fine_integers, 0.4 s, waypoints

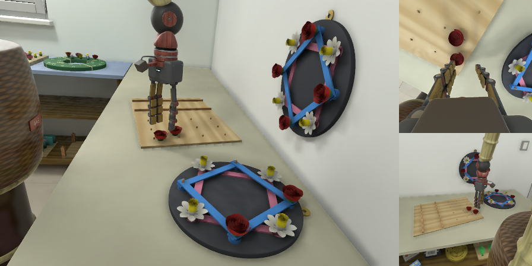R 539 35 870, 0 -2 -100, 66 -75 1, 55. Base. Camera 513 -656 1161, 18 89 -42, 98 -15 10
53930,3476,87043,29248,11038,-28,5468,0,0,0

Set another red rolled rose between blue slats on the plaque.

53123,6267,85331,29343,11088,-6,5468,-7,3,0
